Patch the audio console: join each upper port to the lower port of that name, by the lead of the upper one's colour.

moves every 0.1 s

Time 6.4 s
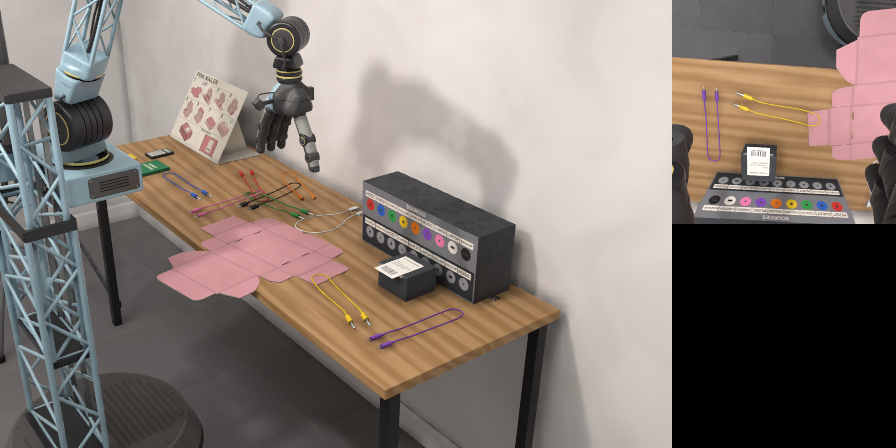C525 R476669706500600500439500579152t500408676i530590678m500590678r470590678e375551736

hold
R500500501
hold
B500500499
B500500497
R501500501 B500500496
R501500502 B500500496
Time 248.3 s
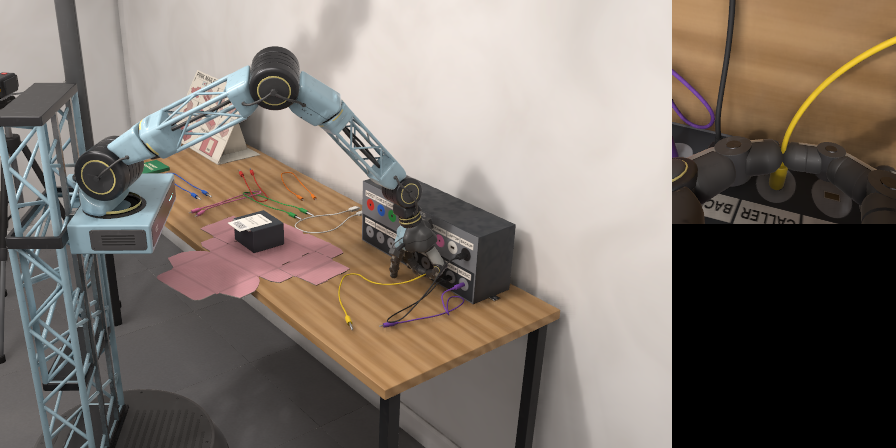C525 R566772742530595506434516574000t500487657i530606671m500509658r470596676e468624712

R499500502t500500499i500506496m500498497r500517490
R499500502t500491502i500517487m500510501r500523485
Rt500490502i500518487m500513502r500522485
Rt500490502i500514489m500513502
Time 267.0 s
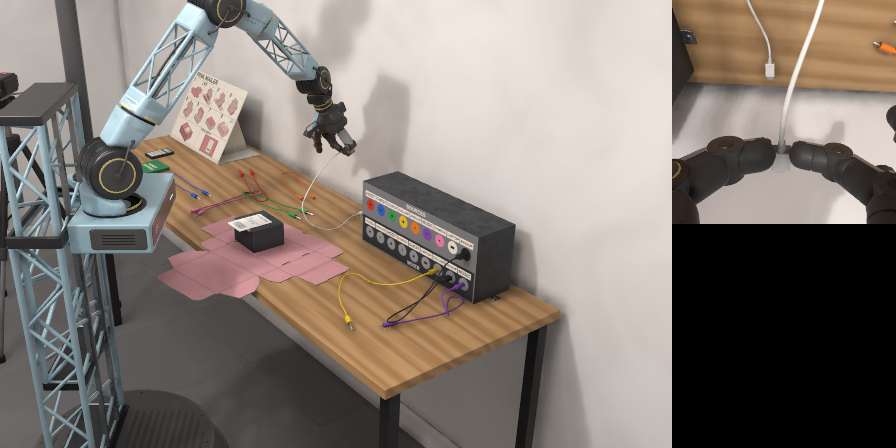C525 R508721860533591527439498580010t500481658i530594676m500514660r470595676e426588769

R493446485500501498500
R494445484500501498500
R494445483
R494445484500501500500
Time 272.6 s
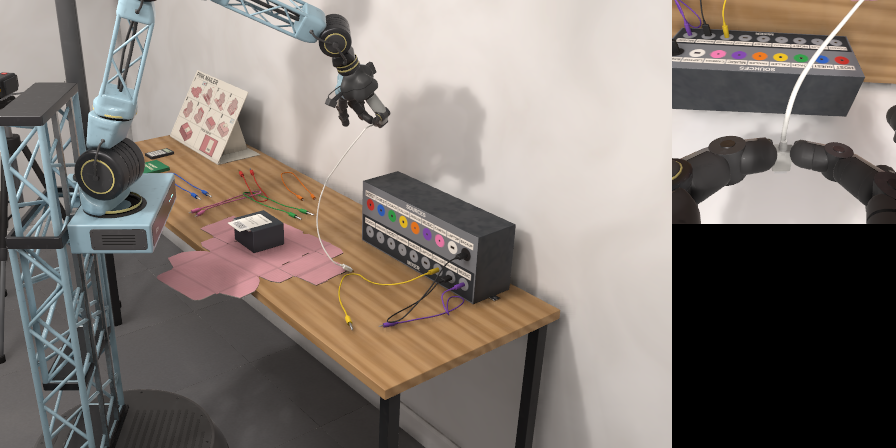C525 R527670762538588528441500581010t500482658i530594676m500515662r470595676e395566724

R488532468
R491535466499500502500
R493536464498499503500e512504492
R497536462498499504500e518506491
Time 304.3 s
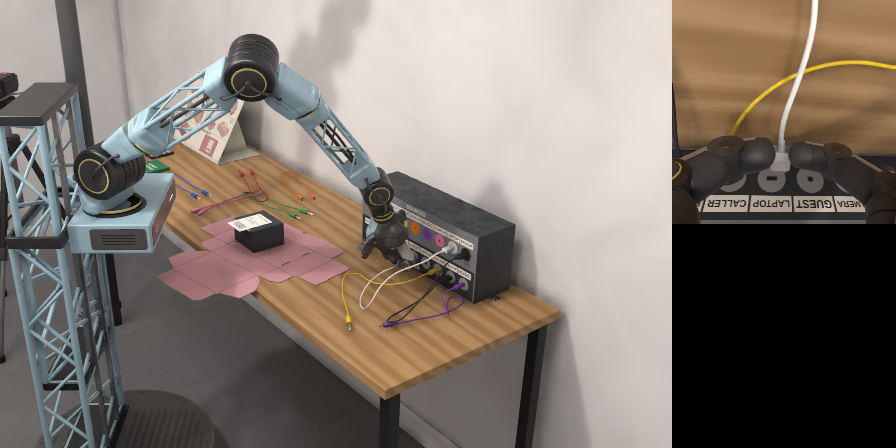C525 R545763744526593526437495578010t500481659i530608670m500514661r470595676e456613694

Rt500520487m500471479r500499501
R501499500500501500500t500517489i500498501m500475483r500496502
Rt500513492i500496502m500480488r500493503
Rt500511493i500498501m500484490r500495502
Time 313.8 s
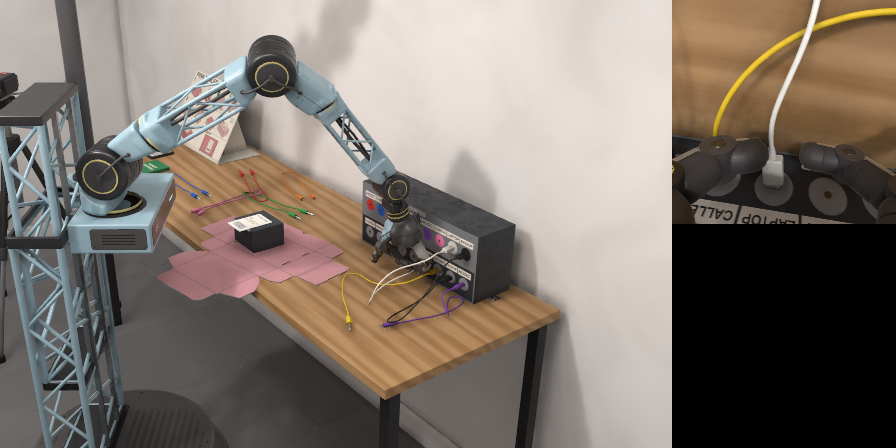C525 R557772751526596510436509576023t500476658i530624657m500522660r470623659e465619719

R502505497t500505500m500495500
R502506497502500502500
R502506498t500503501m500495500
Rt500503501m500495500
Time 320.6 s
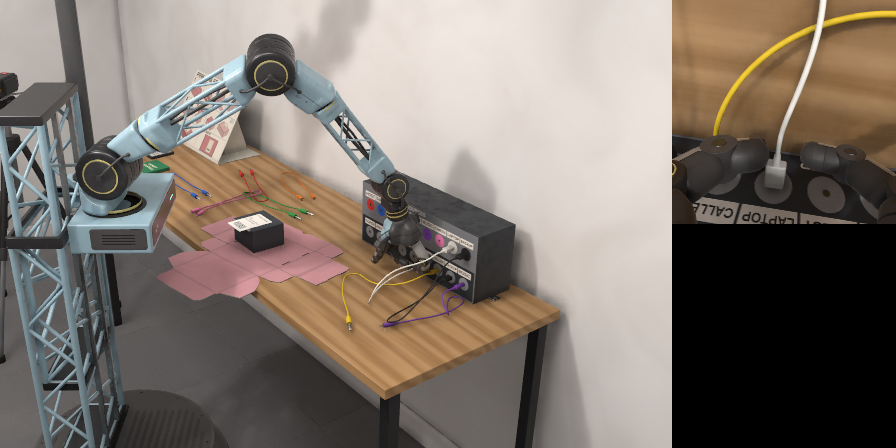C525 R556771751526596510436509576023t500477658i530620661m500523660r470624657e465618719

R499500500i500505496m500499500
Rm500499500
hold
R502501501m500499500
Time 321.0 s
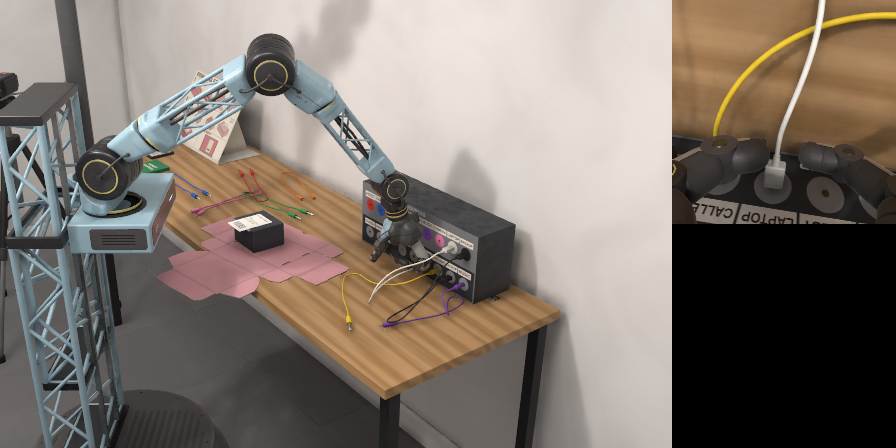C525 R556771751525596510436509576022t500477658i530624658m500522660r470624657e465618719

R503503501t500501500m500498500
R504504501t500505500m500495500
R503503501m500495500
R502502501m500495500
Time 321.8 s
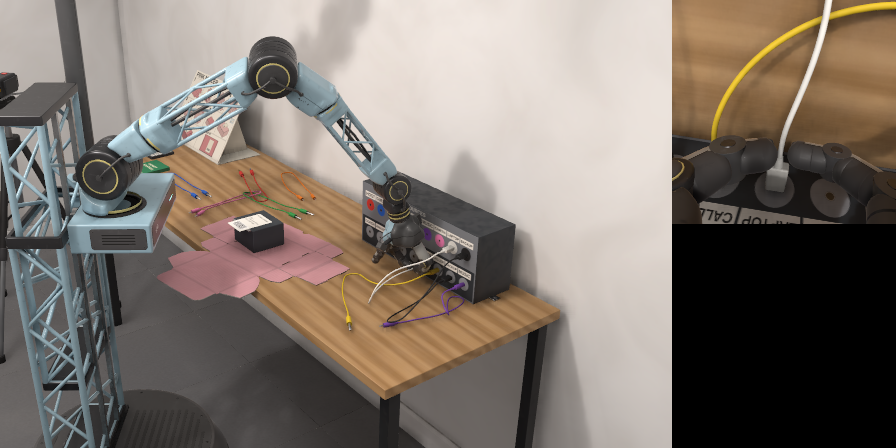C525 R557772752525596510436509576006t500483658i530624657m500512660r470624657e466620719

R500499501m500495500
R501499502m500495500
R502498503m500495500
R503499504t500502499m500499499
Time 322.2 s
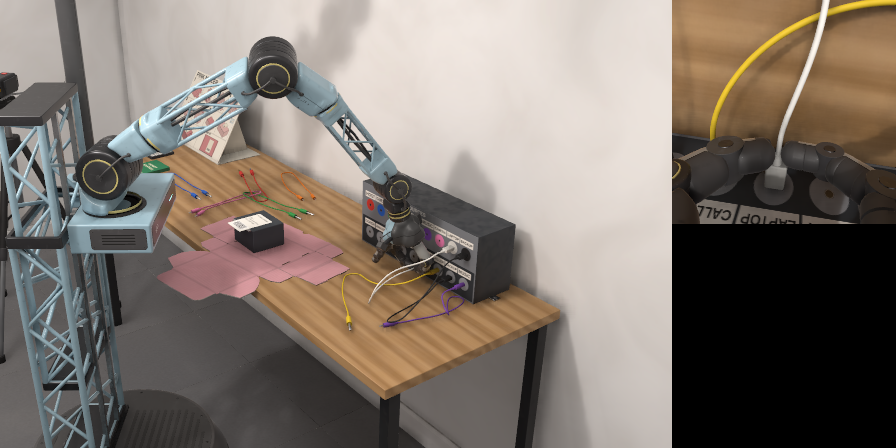C525 R557772752525596510436509576004t500480659i530624657m500507661r470624657e466620720

R504499504t500509496i500498502m500490494r500497503
R504500504t500516492i500495504m500480486r500493506
R505500505t500521487i500492506m500472477
Ri500492506m500472478r500492506
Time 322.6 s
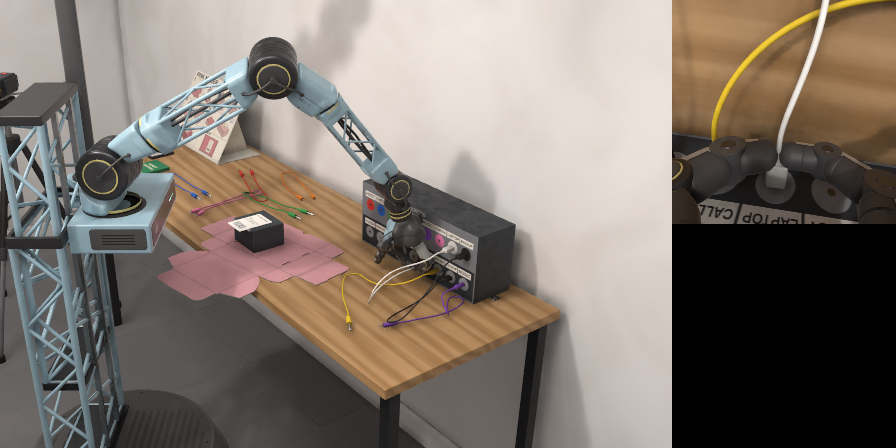C525 R558772752525596510436509577000t500483657i530620661m500506659r470619662e466620720

Ri500492506r500492506
R503499506t500519489i500492505m500473480r500492506
Ri500492505r500492505
Ri500492505r500492505
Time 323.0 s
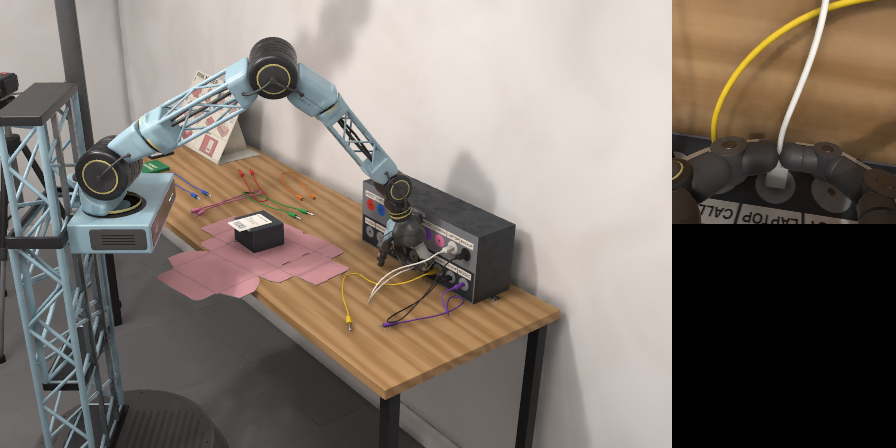C525 R558772752525596510437509577000t500484657i530610668m500506659r470610668e466620720

R502499503i500492505r500492505
R500499502i500493504r500493504
R499499501t500513493i500501499m500482487r500501499
R498499501t500502498i500514491m500500496r500514491
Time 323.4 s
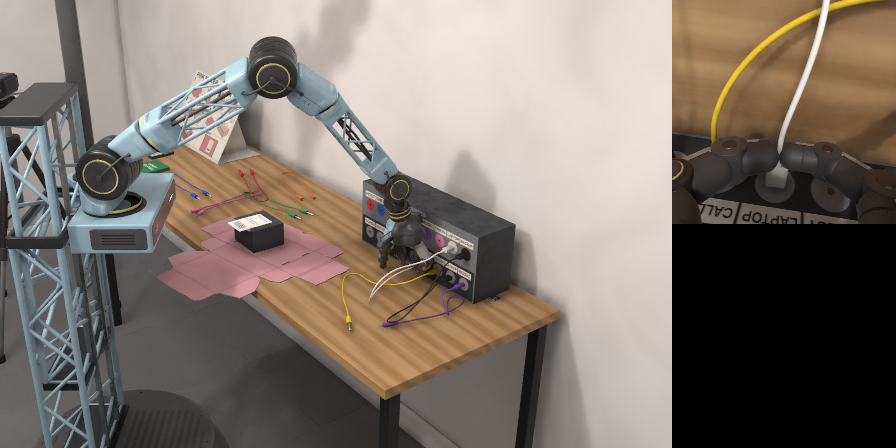C525 R558772752526596510436509577000t500484657i530602672m500506659r470602673e466620720

Rt500494501i500520487m500513501r500516489
Rt500493501i500518487m500515501r500515489
R499499501t500493501m500515502
R499498500t500494501m500506501r500505496
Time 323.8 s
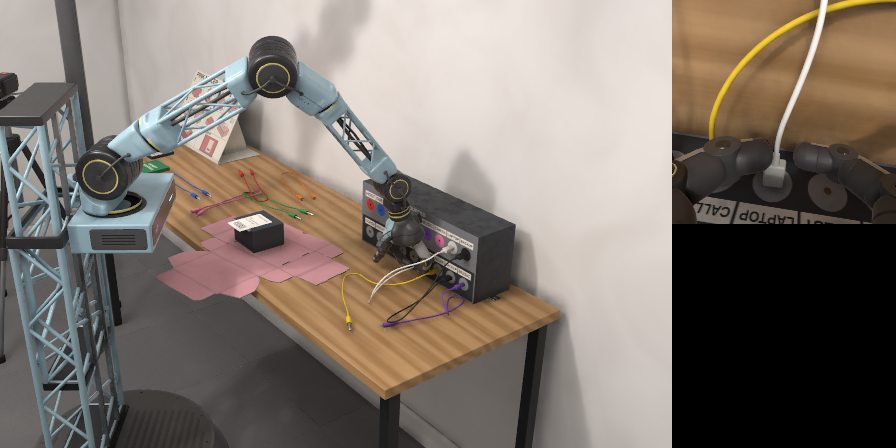C525 R557772753525596510436509576015t500479657i530622659m500518659r470616664e466620720

R499497499i500504497
R498496498t500499500r500505496
Rt500501500i500503497m500499500r500505496
R499499499t500502500r500504496
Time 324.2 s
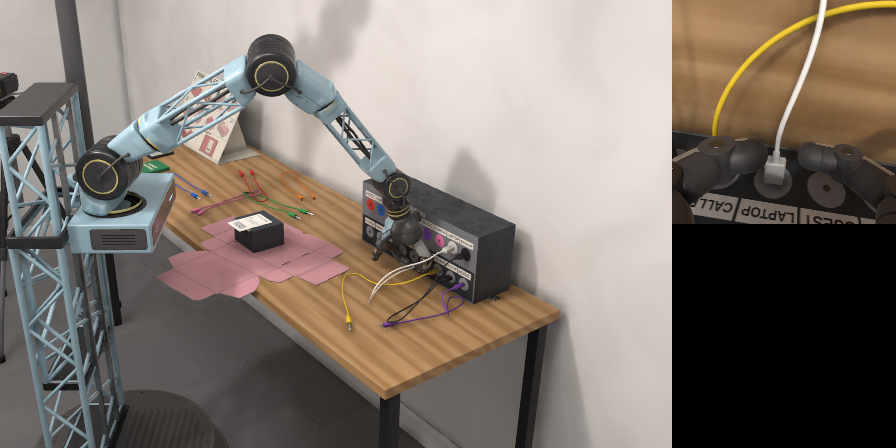C525 R557770752525596510436509576022t500475658i530625657m500521660r470622660e465618719

Rr500503497
hold
R500499500
R499497499e498497503
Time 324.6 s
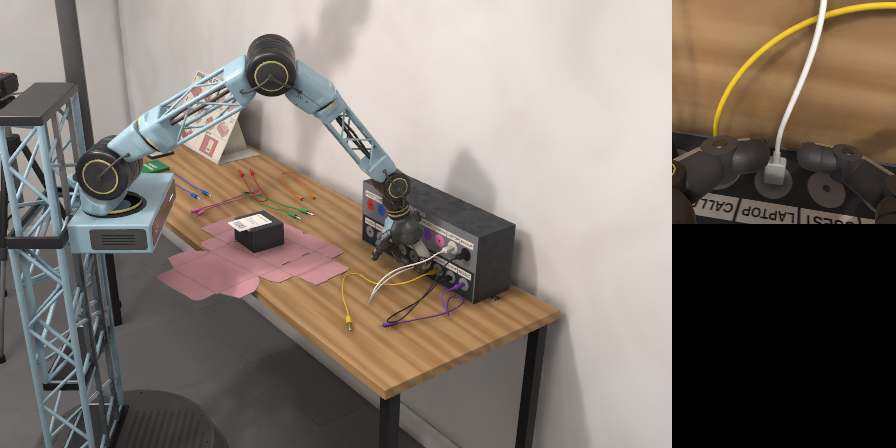C525 R557770752525596510436509576021t500477658i530625657m500521660r470624657e465618719

R497493499t500499500m500501500
R494486500
R491479501500501500500
R485472504500502501500
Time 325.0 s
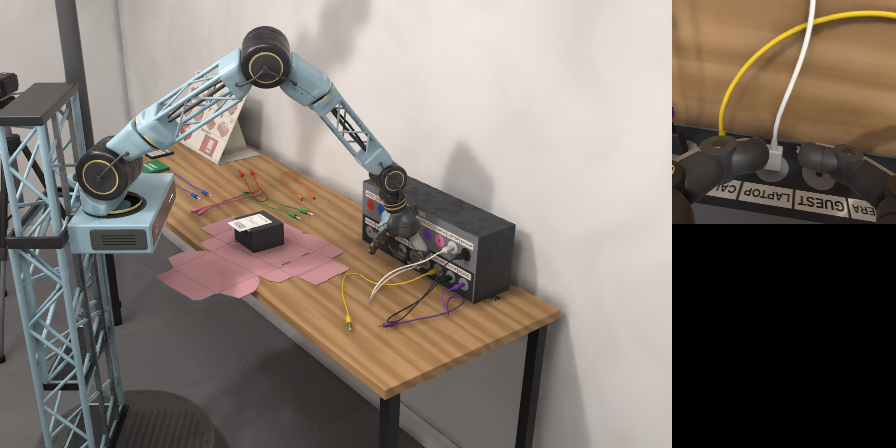C525 R554764752526596510437509577022t500476658i530625657m500521660r470624657e462614720

R480464508500503501500
R475459512500504500500
R472456515500504500500
R470459519501505501500
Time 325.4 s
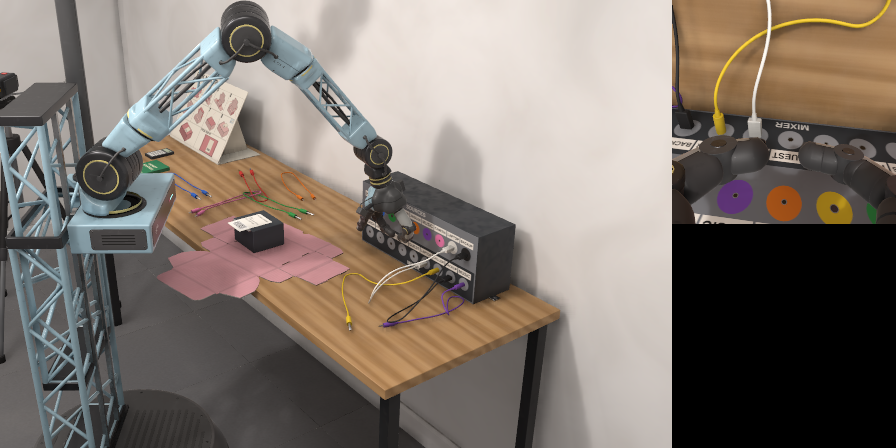C525 R543747757527596509441509580022t500476658i530625657m500522660r470624657e450600723

R468465522501506501500
R466475527500508501500
R463482531500509501500
R461491534501510501500
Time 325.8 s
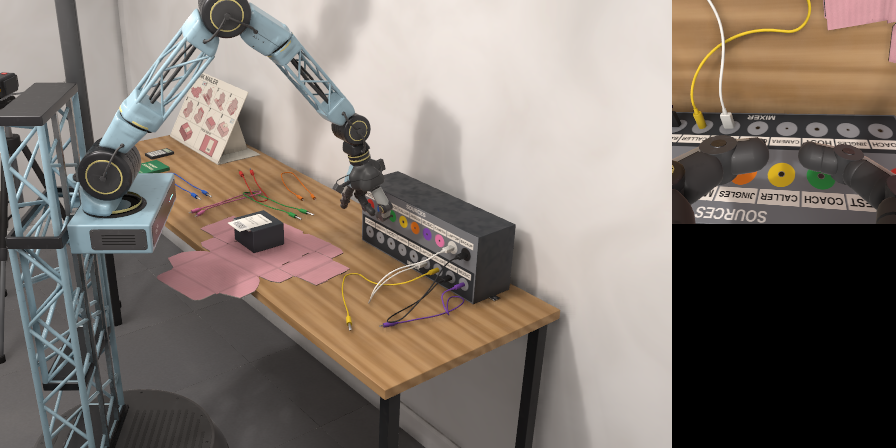C525 R531738767527596507449508586022t500476658i530625657m500522660r470624657e437588733

R459497536501511501500
R458500538501511501500e478488532
R458500539501511501500e480490525
R458500537501511501500e483491519
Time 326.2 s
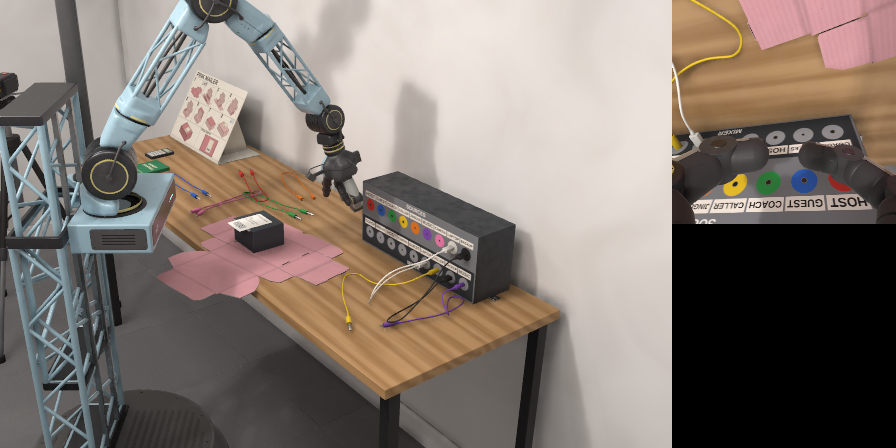C525 R512737784527596504465506594022t500476658i530625657m500522660r470624657e427582745

R458500537501511501500e484493517
R459500538500511501500e486494515
R460500536500511501500e486495516
R460500535501511500500e483495522
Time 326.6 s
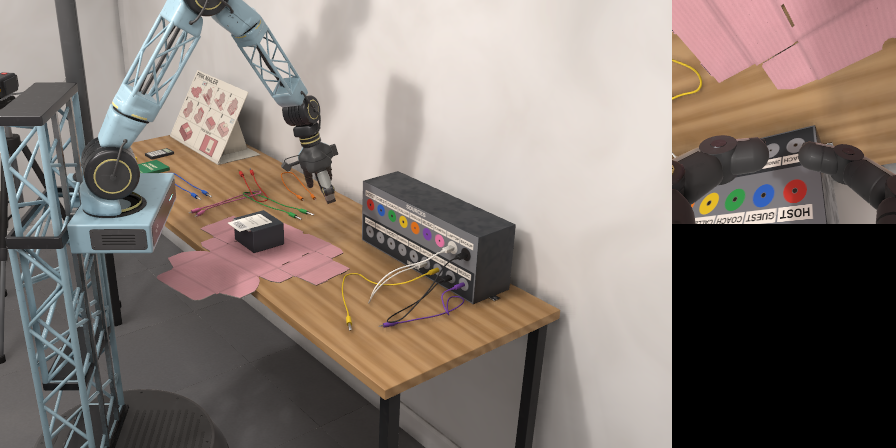C525 R495737799527596501480505598022t500476658i530625657m500522660r470624657e421579752

R460500536502511500500e479495526
R459500537501512500500e478497528
R459500537501512501500e478498527
R458500538501511501500e479498526
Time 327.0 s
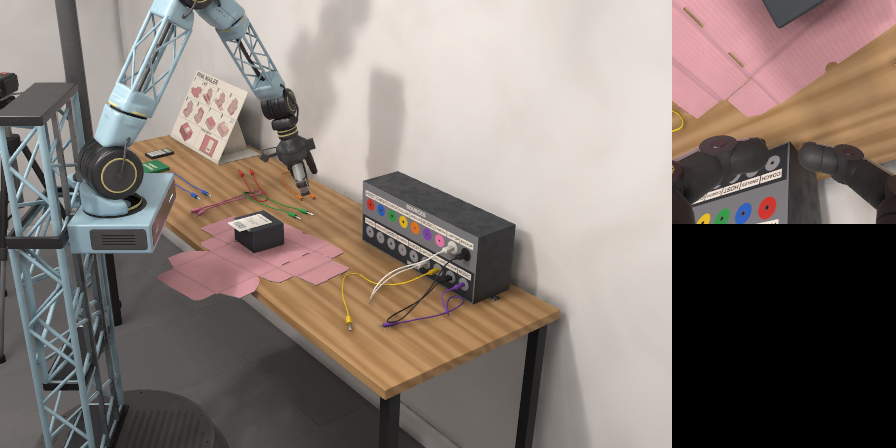C525 R478737814527596498497503600022t500476658i530625657m500522660r470624657e412578764

R457500538501511500500e479499525
R457500538501511500500e480500525
R459500537501511500500e481501523
R472499526501508500500e487501515
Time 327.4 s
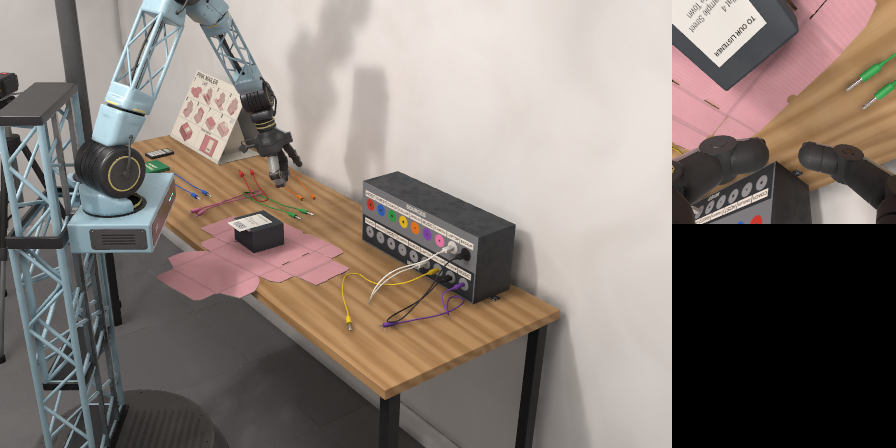C525 R461737829527596495512502599022t500476658i530625657m500522660r470624657e403578774

R488500511e495501506
hold
R501500498
R499500500
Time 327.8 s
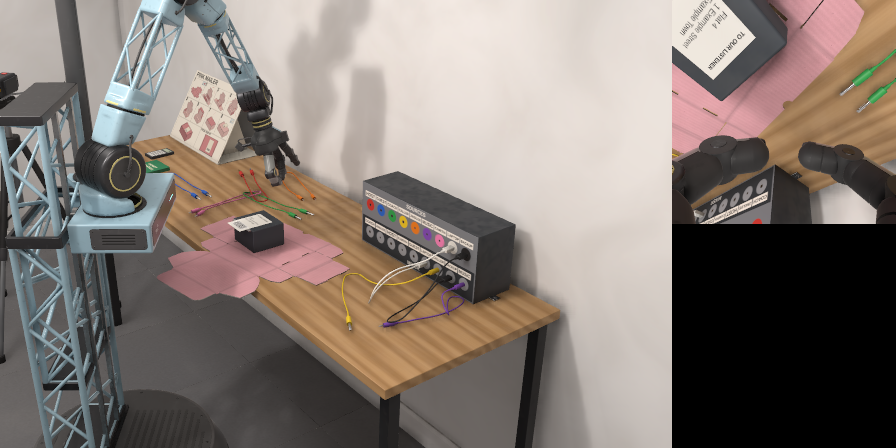C525 R460737830527596495514502599022t500476658i530625657m500522660r470624657e402578776

R486500512500503500500
R470500527501508500500
R459500537501511500500
R457500539501511500500
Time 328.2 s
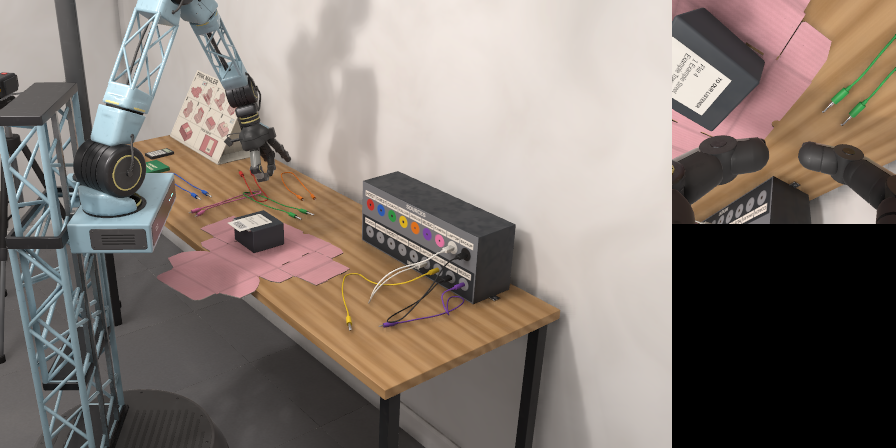C525 R447737841526596493525500597022t500476658i530625657m500522660r470624657e397579781

R458500537501511500500
R458500537501511500500
R457500538501512500500
R458500538501512500500
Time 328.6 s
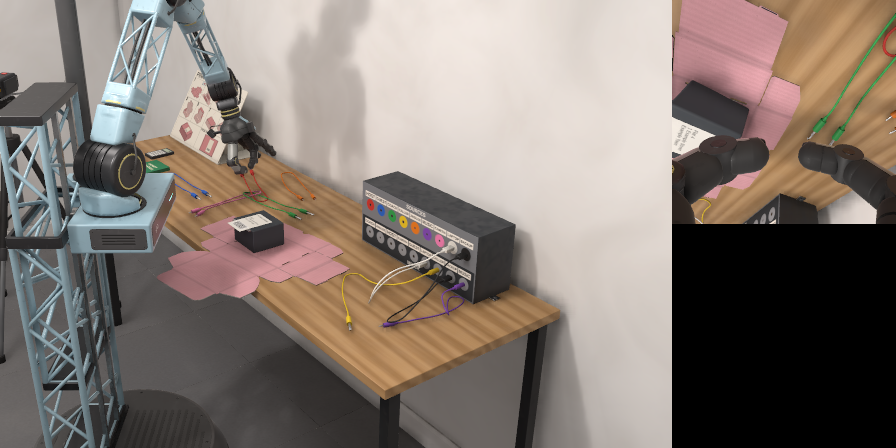C525 R430737856525596490541499591022t500476658i530625657m500522660r470624657e390582790

R458500538501511500500
R458500537501511499500
R457500537501511499500
R457500538501511500500
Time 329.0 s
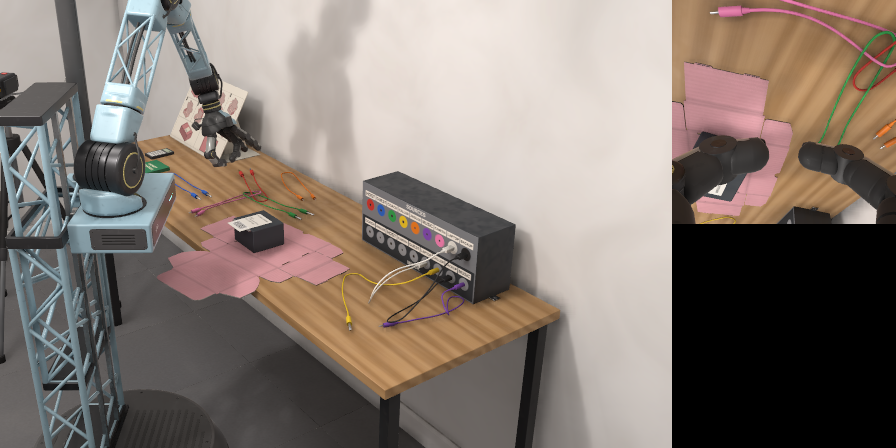C525 R412737871524596486555498583022t500476658i530625657m500522660r470624657e383586800

R458500537501511500500
R458500537501511500500
R458499538501511499500
R458500538501511499500
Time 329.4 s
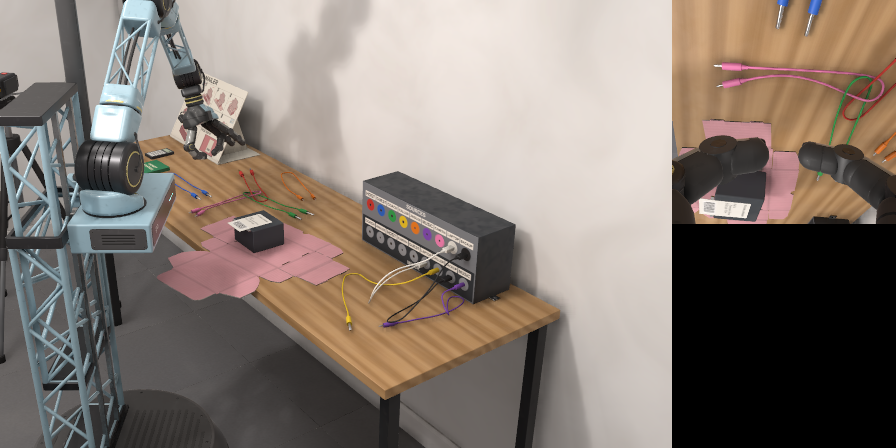C525 R397737885523596484567497574022t500476658i530625657m500522660r470624657e375593810

R459501537501511500500
R459502536501511500500
R464508531501509500500
R470517526501507499500
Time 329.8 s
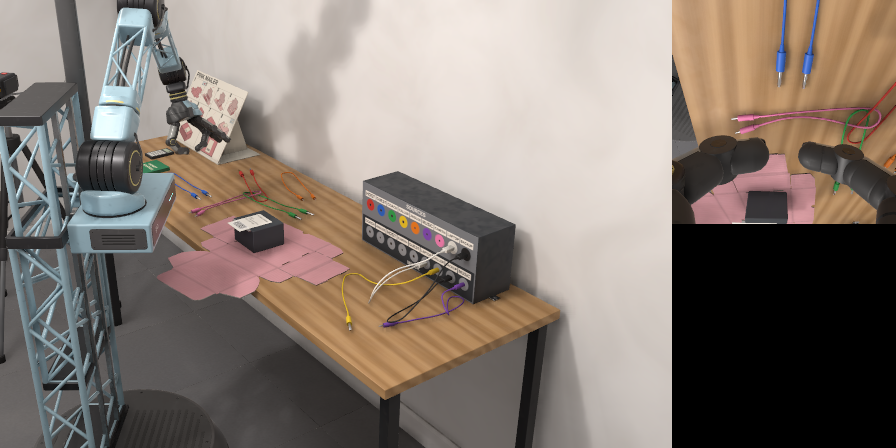C525 R381738900521596481577496563022t500476658i530625657m500522660r470624657e368601820

R481530517501505500500
R489540510501503500500
R496544504
R498541501
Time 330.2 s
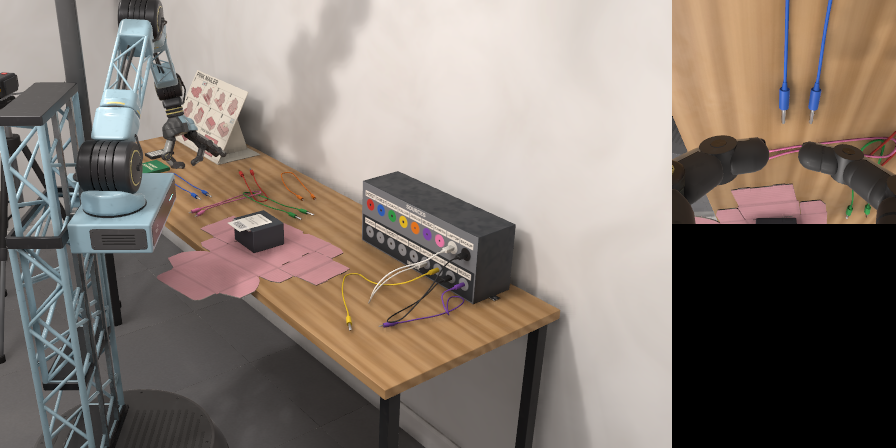C525 R375753905521596480580495559022t500476658i530625657m500522660r470624657e364612829

R499531500
R500521499
R500511500
R500504499500501500500
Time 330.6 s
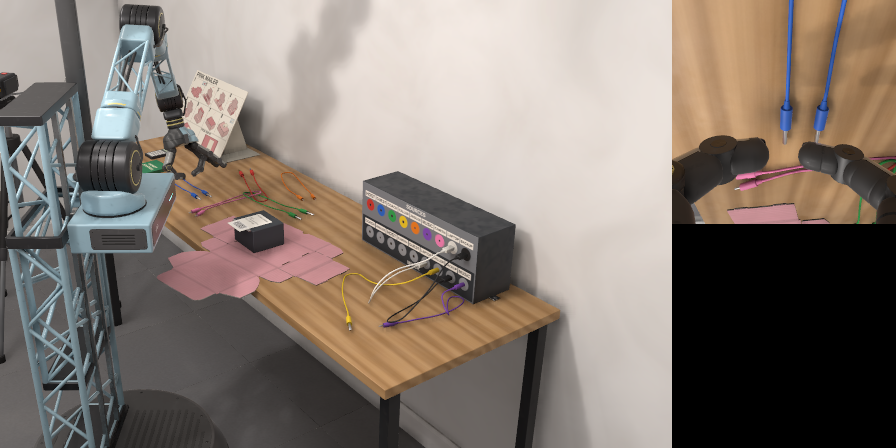C525 R375763905520596481580495559022t500476658i530625657m500522660r470624657e364618833

hold
hold
R504499502500500501500
R509500505499501501500
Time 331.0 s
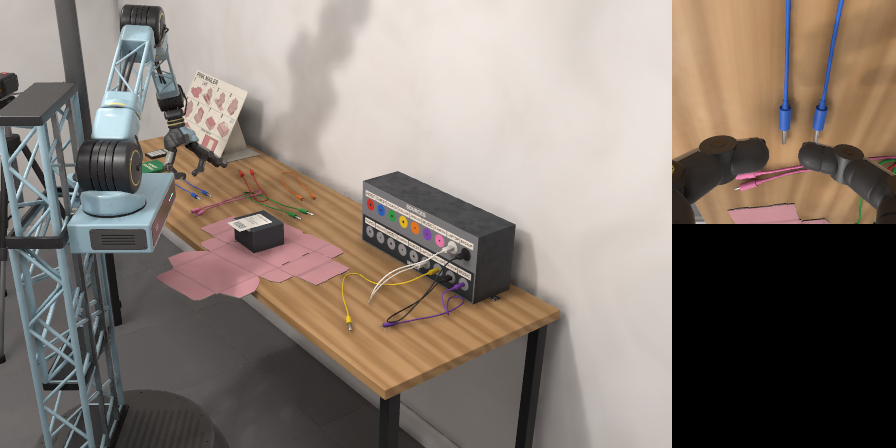C525 R376763905520596480581495558022t500476658i530625657m500522660r470624657e364618833

R517500508499503502500
R522502510498504503500
R523507511498504503500
R518514509498503503500
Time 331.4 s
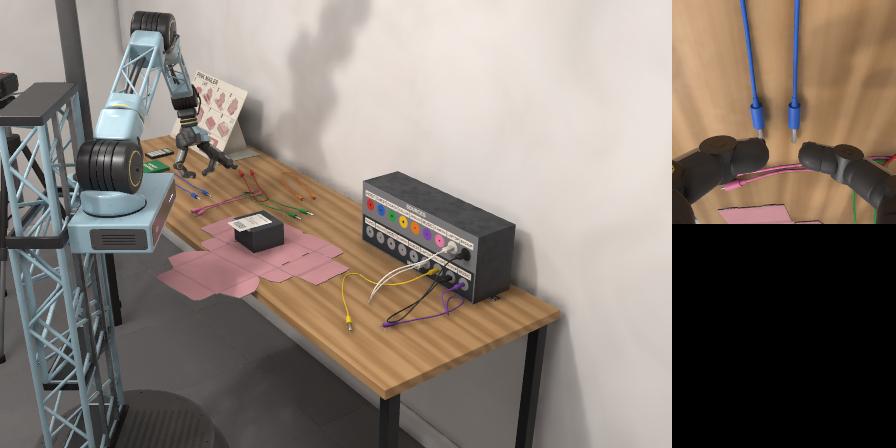C525 R384765909515596477584500554022t500476658i530625657m500522660r470624657e371623836

R511520505
R506524502
R502525500
R500522500
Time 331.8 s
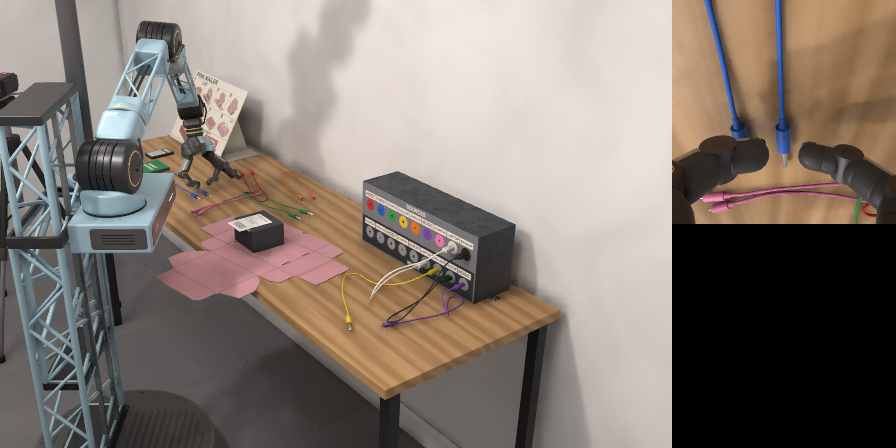C525 R386775910514596476584501554022t500476658i530625657m500522660r470624657e373631840

R500516500
R500511500
R500508500
R500506499
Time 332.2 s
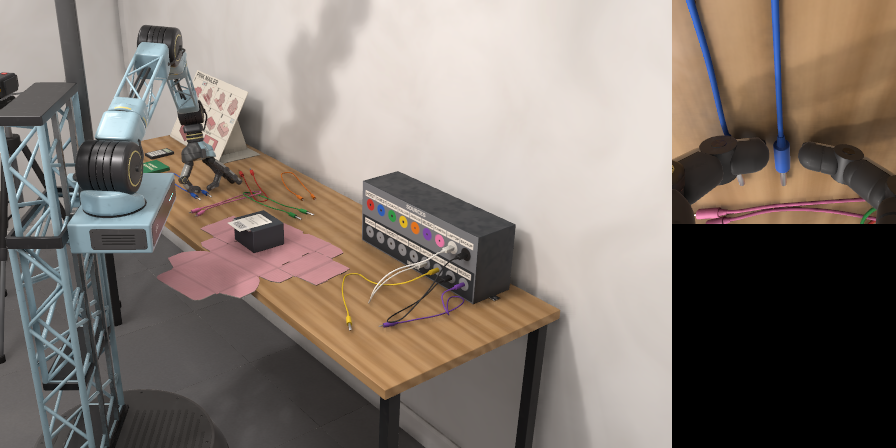C525 R386779911514596476584501554022t500476657i530625657m500522660r470624657e373634841

hold
hold
hold
Rt500503500m500498500
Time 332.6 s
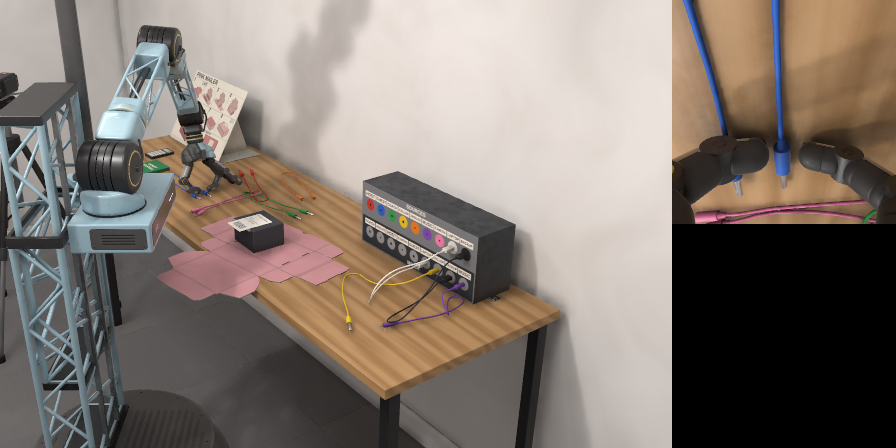C525 R386780910514596476584501554022t500476657i530626656m500522660r470624657e373634841

Rt500505500m500495500
hold
Rt500504500m500495500
Rt500503500m500495500
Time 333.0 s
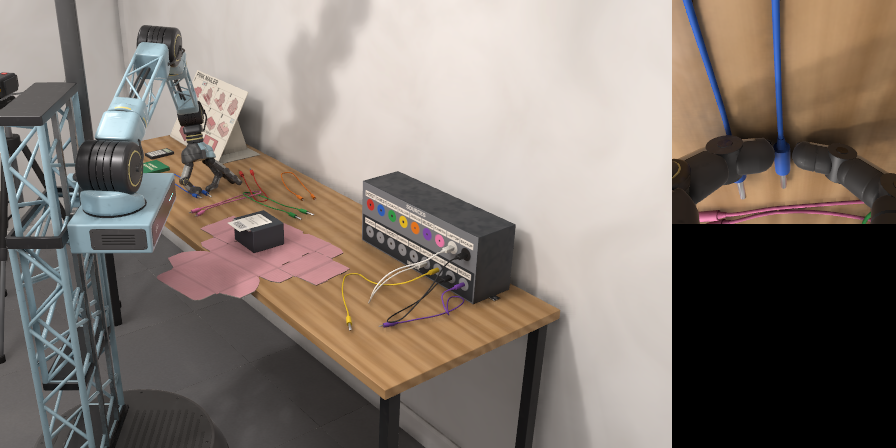C525 R386779910514596476584501554012t500481657i530626656m500516660r470624657e373634841

Rt500503500m500495500
Rt500503500m500495500
Rt500504500m500495500
Rt500501499i500497502m500496498r500499501
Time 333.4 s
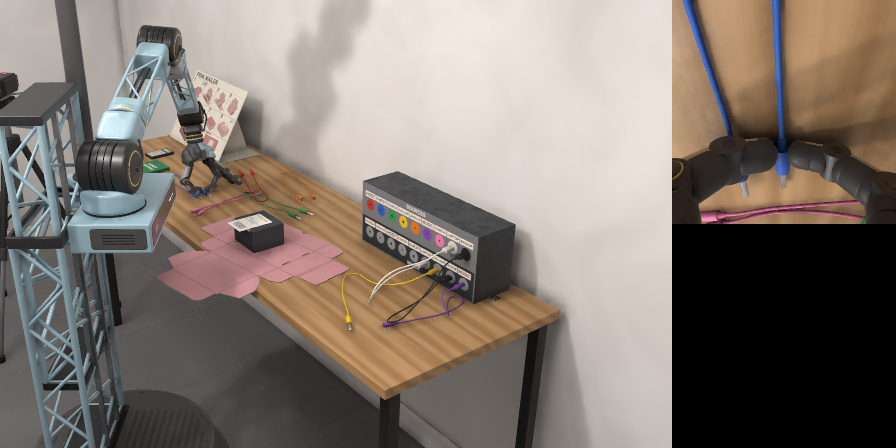C525 R386779911514596476584501554007t500483658i530626656m500513661r470624657e373634841

Rt500501499i500494505m500496497r500496504
Rr500494505
Rt500503499i500495504m500494497
R499502499i500495505r500497502
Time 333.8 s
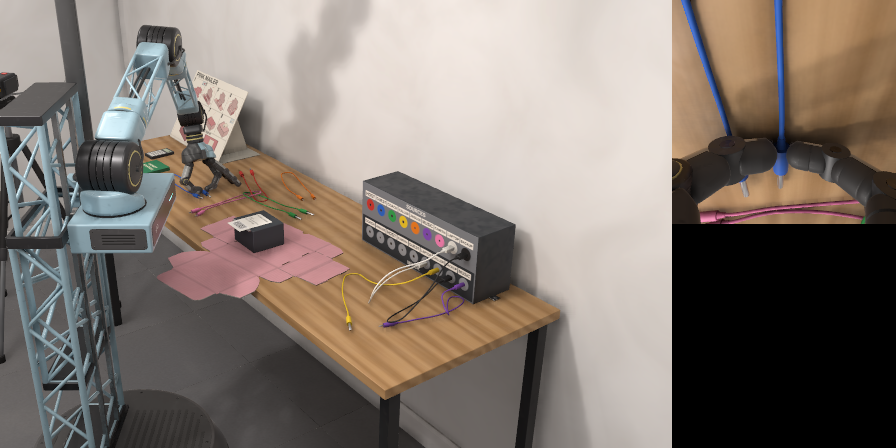C525 R386779911515596477584500554007t500482658i530624657m500512660r470618662e373634841

Rt500504499m500495498r500496503
hold
R500503499t500504498i500493506m500493497r500495503
Rt500505498m500492496r500496503
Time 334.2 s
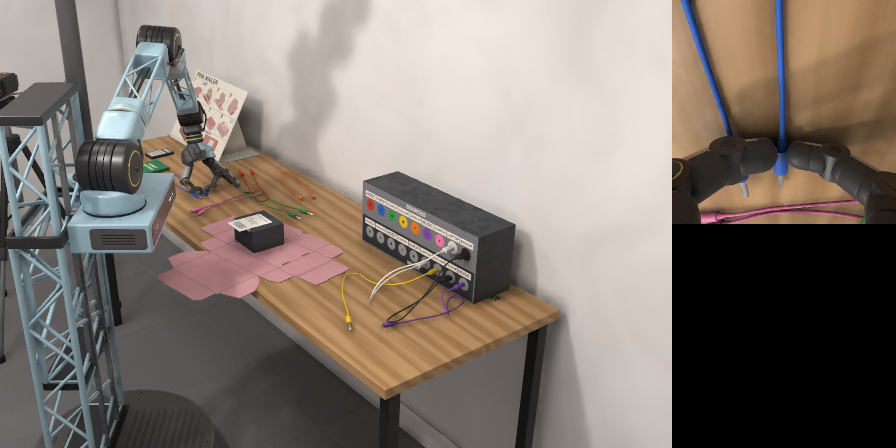C525 R386779911515596477584500554006t500483658i530624658m500512660r470614665e373634841

Ri500493506r500496503
Rt500506497i500493506m500491495r500496503
hold
Ri500492507m500489495r500496503
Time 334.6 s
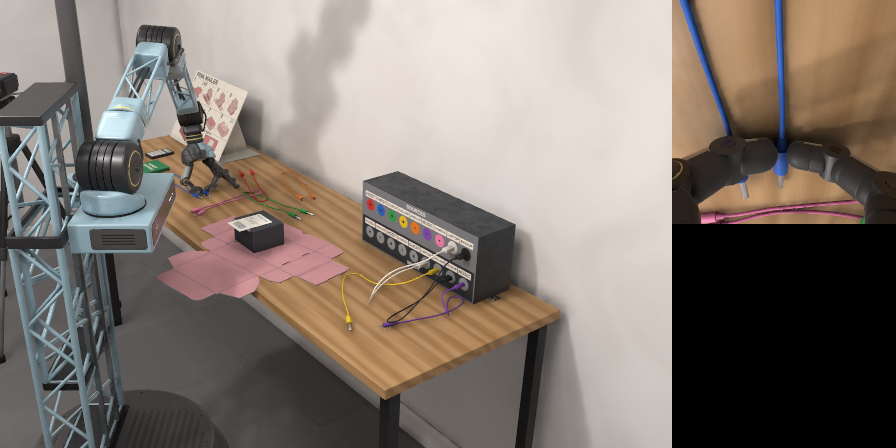C525 R386779911515596477584499554006t500483658i530623658m500512660r470610668e373634841

R499501499t500507497m500489494r500496502
R499497499t500507496i500490508m500488493r500496502
R499492498
R499487498t500508495i500492506m500487492r500497502
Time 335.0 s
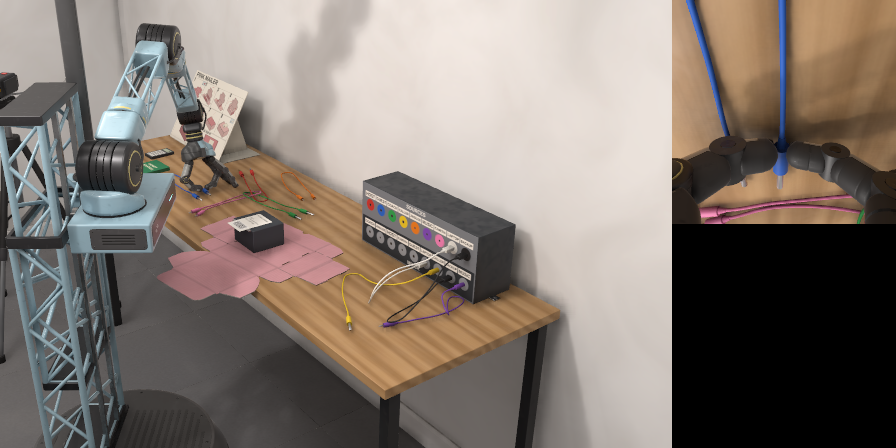C525 R386777911515596477584500554006t500483658i530614666m500512660r470606671e373633841

R499482499t500509495i500496503m500486492r500496502
R500479500i500499500m500485491r500495503
R500480499
R500486499t500510494i500501499m500484490r500496502
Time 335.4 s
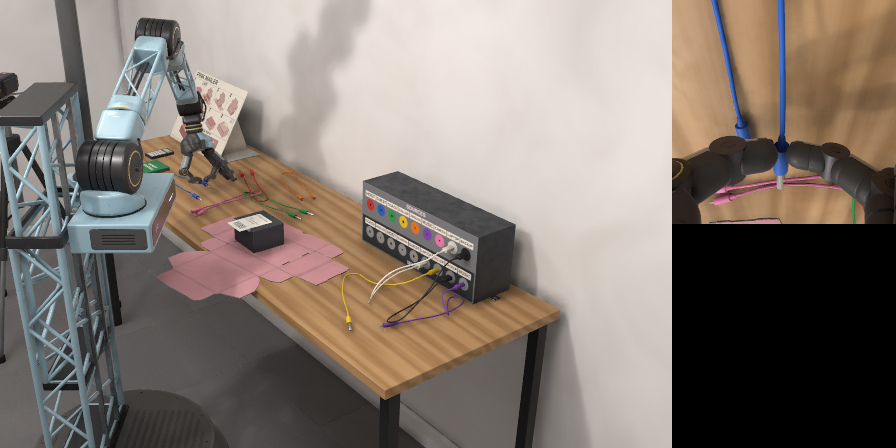C525 R386770910514596476584501554006t500483658i530607671m500512660r470601673e373628838

Rt500511494m500483490r500496502
Ri500503498m500483489r500496502
hold
Ri500503498r500497501
R500498499
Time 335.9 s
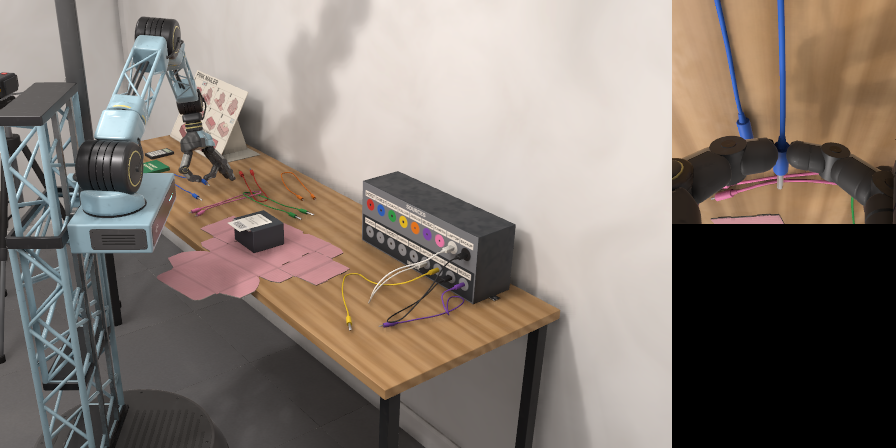C525 R386769910514596476584501554006t500483658i530605672m500512660r470596676e373628838

R500494499
R500489500
R500482500
R500474500
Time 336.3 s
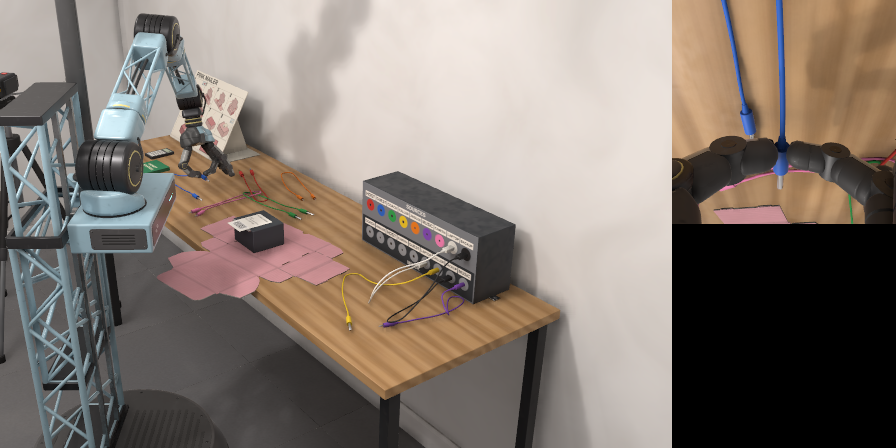C525 R386763910514596476584501554006t500483658i530605672m500512660r470595676e373625837

R500466499
R500459499500499500500
R500456500499497500500
R500455500499494499500
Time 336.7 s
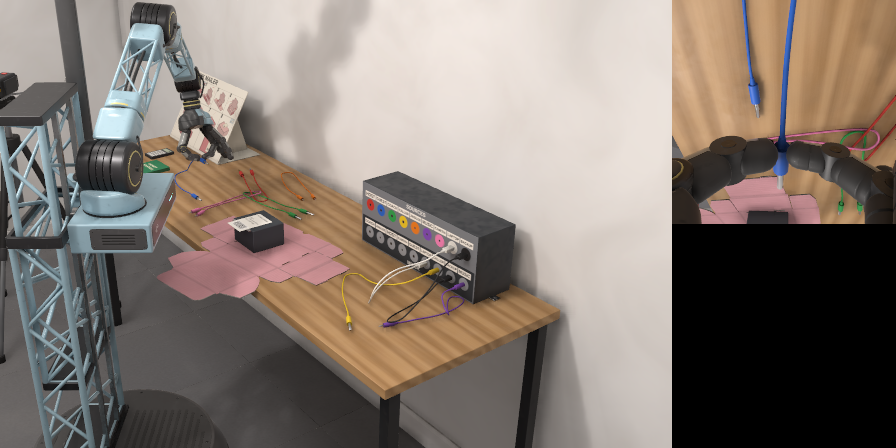C525 R386747911515596476583501556006t500483658i530605672m500512660r470595676e373616831

R500456500498491499500
R499456500498488498500
R499457500497485498500
R499457500497483497500
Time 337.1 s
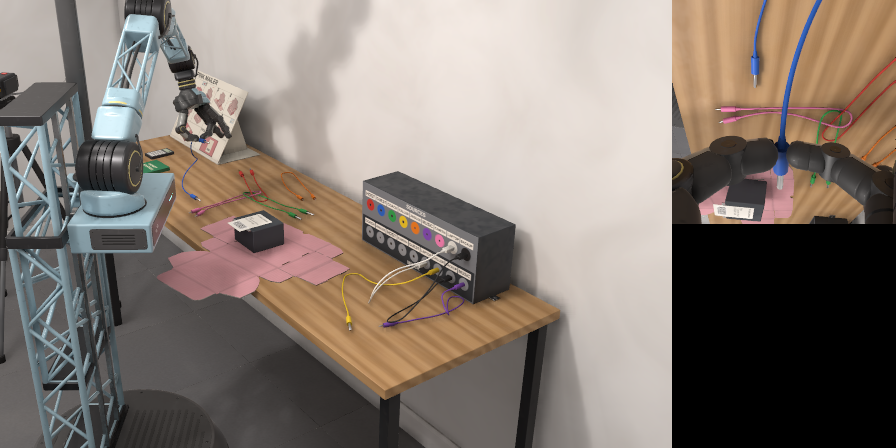C525 R386729911522595477571501570006t500483658i530605672m500512660r470595676e371608825

R499457500497482497500
R499457500497482497500
R499457500498482497500
R499457500498482497500
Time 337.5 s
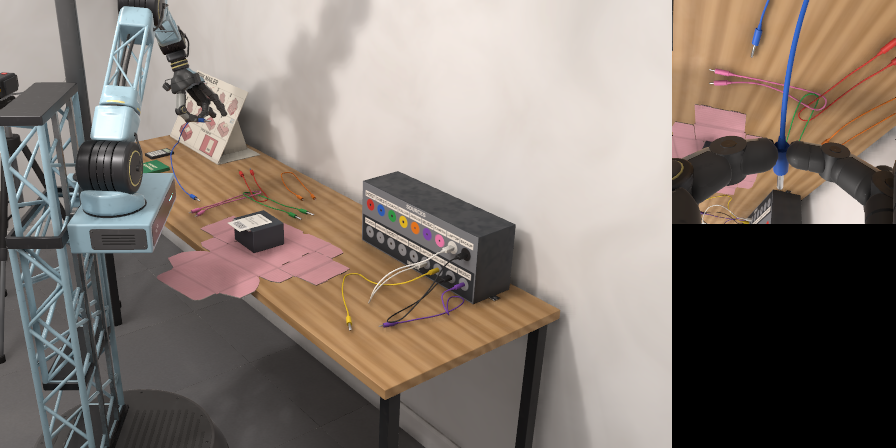C525 R386711911531593482550500586006t500483658i530605672m500512660r470595676e368600819

R499457500498482496500
R500457500498482496500
R500458500499482496500
R500457499499483496500
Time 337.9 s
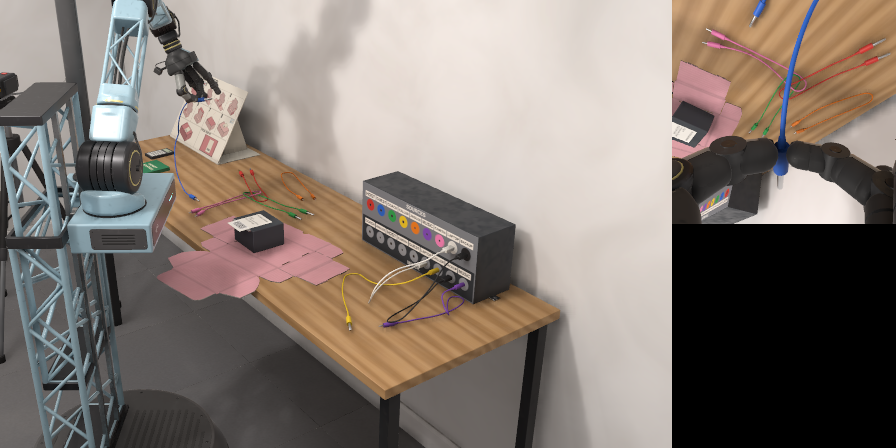C525 R386696911539591488530500596006t500483658i530605672m500512660r470595676e366592811

R500456499499483496500
R501456499499482497500
R503455497500482497500
R504453496500482497500
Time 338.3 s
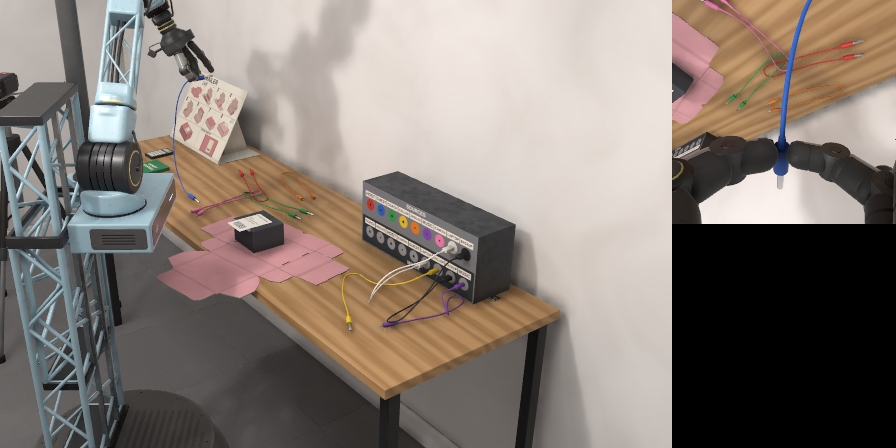C525 R387675911545589500501500600006t500483658i530605672m500512660r470595676e366585801

R504451495500482497500
R506451495500482497500
R507451493501482497500
R507450493501482498500
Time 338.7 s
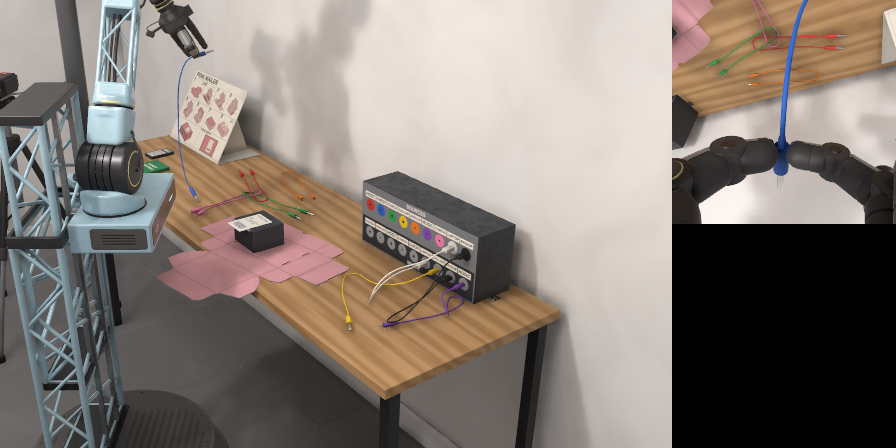C525 R389657910547587511478500598006t500483658i530605672m500512660r470595676e366576788

R507450493501482498500
R507450494501483498500
R507452493501483498500
R506455494501484498500
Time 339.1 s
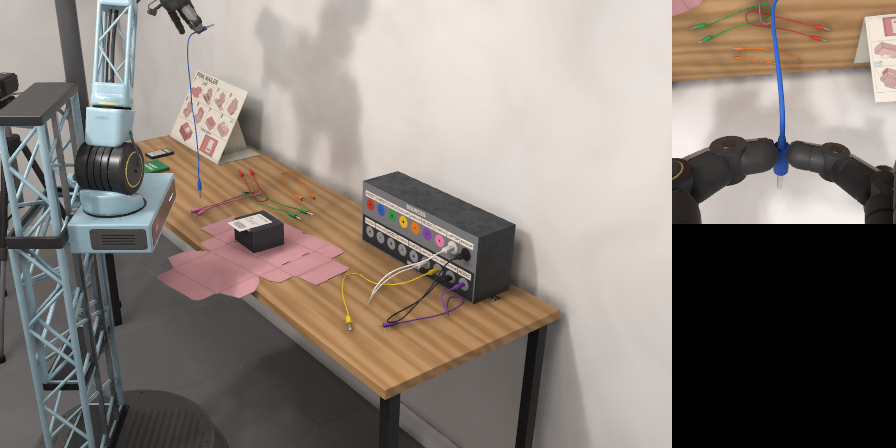C525 R392635907545586525451500587006t500483658i530605672m500512660r470595676e368570775

R506463495501487498500
R504471496500490499500
R503480497500493499500
R502487498501496499500
